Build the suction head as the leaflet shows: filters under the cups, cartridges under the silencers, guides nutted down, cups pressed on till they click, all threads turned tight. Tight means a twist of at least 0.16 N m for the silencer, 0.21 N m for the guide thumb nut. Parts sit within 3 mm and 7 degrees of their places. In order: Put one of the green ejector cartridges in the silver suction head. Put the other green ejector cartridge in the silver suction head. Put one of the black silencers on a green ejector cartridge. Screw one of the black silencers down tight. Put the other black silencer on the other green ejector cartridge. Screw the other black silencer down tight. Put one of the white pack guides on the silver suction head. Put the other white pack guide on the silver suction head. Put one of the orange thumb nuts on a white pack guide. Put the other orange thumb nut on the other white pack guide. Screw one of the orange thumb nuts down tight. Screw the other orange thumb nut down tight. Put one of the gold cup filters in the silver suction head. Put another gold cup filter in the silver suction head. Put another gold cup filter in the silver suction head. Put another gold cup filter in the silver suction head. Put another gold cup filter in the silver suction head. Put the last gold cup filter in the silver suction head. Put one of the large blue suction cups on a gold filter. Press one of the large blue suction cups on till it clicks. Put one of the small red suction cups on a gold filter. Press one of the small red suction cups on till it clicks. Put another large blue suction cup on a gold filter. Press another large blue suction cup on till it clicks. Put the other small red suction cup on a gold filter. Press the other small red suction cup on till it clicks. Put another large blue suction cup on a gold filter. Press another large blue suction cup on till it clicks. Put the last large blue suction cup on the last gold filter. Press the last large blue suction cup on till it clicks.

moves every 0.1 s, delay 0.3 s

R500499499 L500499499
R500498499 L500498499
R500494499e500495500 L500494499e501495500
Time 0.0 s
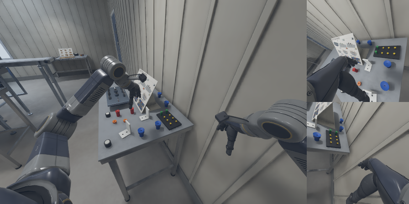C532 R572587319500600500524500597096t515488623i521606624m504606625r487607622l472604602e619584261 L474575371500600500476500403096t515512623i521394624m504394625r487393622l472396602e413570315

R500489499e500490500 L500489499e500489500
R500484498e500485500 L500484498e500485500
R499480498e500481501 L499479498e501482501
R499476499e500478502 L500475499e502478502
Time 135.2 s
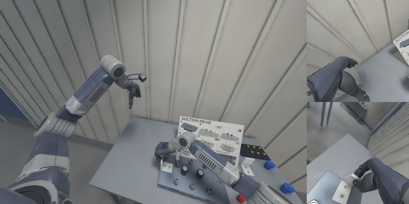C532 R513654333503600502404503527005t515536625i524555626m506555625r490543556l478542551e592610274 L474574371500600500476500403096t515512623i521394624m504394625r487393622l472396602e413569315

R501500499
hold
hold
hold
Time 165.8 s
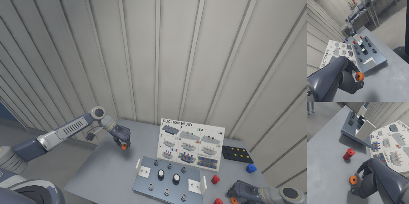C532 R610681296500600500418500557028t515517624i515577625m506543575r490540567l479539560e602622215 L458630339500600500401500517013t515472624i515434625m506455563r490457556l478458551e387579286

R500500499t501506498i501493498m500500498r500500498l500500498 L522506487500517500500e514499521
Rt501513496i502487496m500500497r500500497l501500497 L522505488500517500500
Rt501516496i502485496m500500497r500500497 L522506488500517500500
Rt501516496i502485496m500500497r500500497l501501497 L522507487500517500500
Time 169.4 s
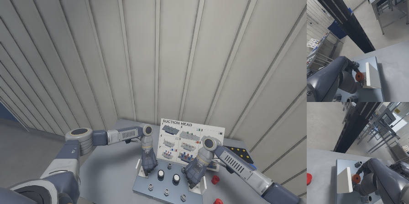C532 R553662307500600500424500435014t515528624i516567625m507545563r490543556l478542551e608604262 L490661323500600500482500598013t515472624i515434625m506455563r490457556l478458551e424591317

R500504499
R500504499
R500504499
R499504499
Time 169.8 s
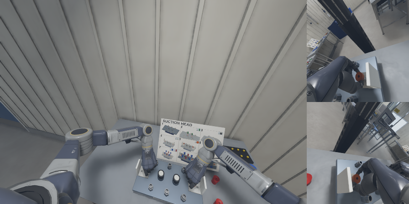C532 R553662307500600500424500435014t516528624i516567625m507546563r490543556l478542551e608604262 L490661323500600500482500598013t515472624i515434625m506455563r490457556l478458551e424591317

R499504499
R500504499
R500504499
R500503499
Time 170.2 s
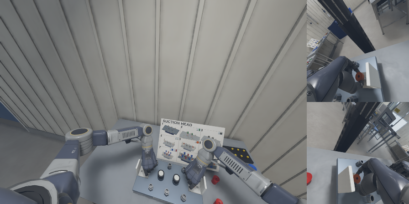C532 R553664307500600500424500435014t516528624i516567625m507545563r490543556l478542551e607605262 L490661323500600500482500598013t515472624i515434625m506455563r490457556l478458551e424591317

R500503499
hold
R500500499
hold
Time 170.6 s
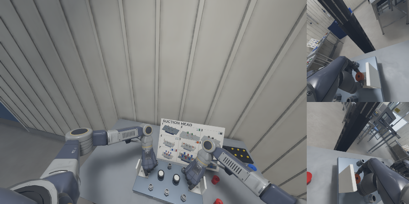C532 R553666307500600500424500435014t516528624i516567625m507545563r490543556l478542551e607606262 L490661323500600500482500598013t515472624i515434625m506455563r490457556l478458551e424591317

hold
L500500500499500499500
L499501500498500498500
L499502500498500499500
L499504500
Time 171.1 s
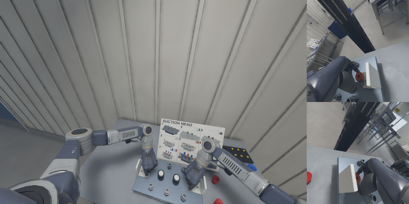C532 R553666307500600500424500435014t516528624i516567625m507545563r490543556l478542551e607606262 L490661323500600500482500598013t515472624i515434625m506455563r490457556l478458551e424591317

L500505499
L500505499
L500504499
L500505499
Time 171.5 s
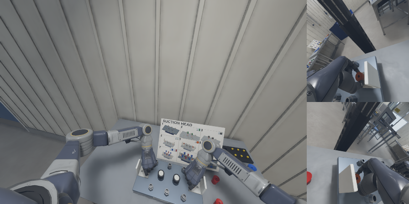C532 R553666307500600500424500435014t516528624i516567625m507545563r490543556l478542551e607606262 L490663323501600497482503598013t515472624i515434625m506455563r490457556l478458551e425592316

L500499499
L499498499
R500499499
hold
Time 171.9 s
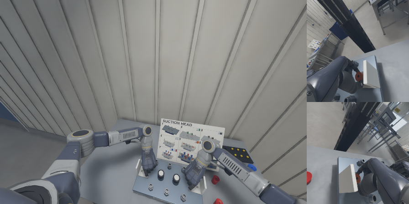C532 R553666307500600500424500435014t516528624i516567625m507545563r490543556l478542551e607606262 L490664323501600498481502598013t515472624i515434625m506455563r490457556l478458551e425593316

hold
hold
hold
L500498499
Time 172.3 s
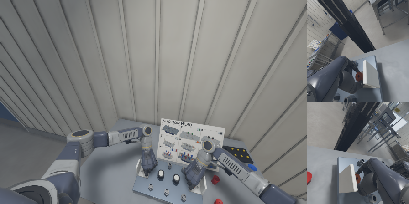C532 R553666307500600500424500435014t516528624i516567625m507545563r490543556l478542551e607606262 L490664323501600498482503598013t515472624i515434625m506455563r490457556l478458551e425593316

L500497499
L499498499500500498500
L499499499500500497500
L499501499
Rt501515496 L500503499
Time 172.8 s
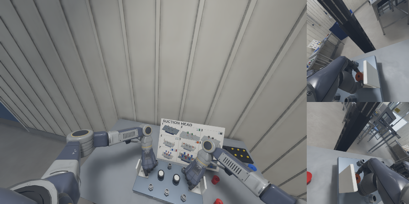C532 R553666307500600500424500435014t516528624i516567625m507545563r490543556l478542551e607606262 L490663323501600498482503598013t515472624i515434625m506455563r490457556l478458551e424593316

L500504499
L500505498
L500505498
L500505499
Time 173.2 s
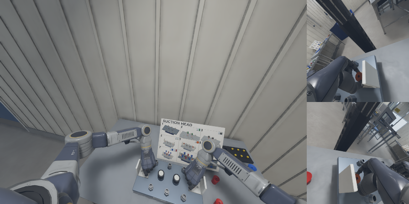C532 R553666307500600500424500435014t516528624i516567625m507545563r490543556l478542551e607606262 L490664323504600497482503598013t515472624i515434625m506455563r490457556l478458551e424594315

hold
L500501498
L500500498
hold
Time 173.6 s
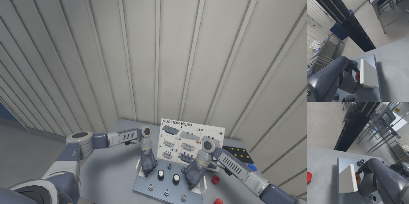C532 R553666307500600500424500435014t516528624i516567625m507545563r490543556l478542551e607606262 L490666323504600497482503598013t515472624i515434625m506455563r490457556l478458551e424595315

hold
Le501507497
Le501517492
Le502522489
Le504523488
Le504516491
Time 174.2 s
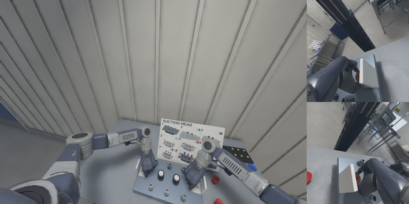C532 R553666307500600500424500435014t516528624i516567625m507545563r490543556l478542551e607606262 L490666323504600498482503598013t515472624i515434625m506455563r490457556l478458551e424596314

hold
hold
hold
Rt500508498i501492498 Lt501491498i501508498
